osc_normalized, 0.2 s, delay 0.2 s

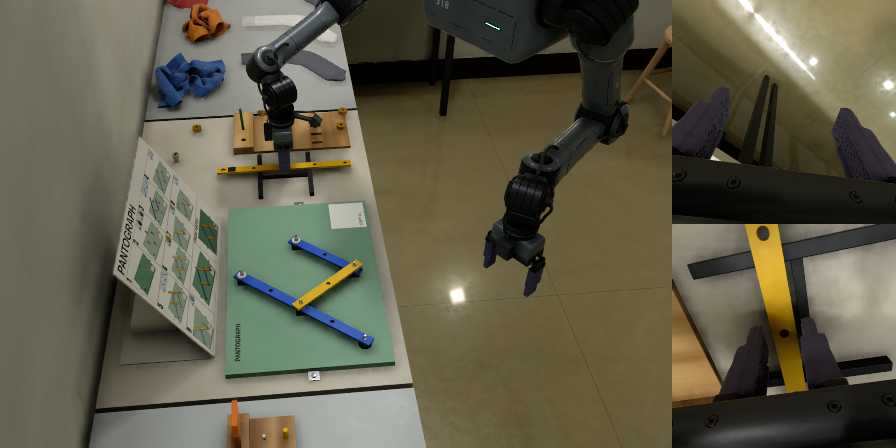R 288 -389 37, 0 0 -100, 58 82 0, 32. L 242 308 128, 0 0 -100, 0 100 0, 94. Base. Camera 1185 871 1220, -48 -56 -67, -76 65 0

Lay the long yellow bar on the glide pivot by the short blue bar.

[-0.001, 0.000, -0.007, 0.000, 0.000, 0.000, 0.32, 0.000, 0.000, 0.000, 0.000, 0.000, 0.000, -1.00, 0.000, 0.000, 0.000]
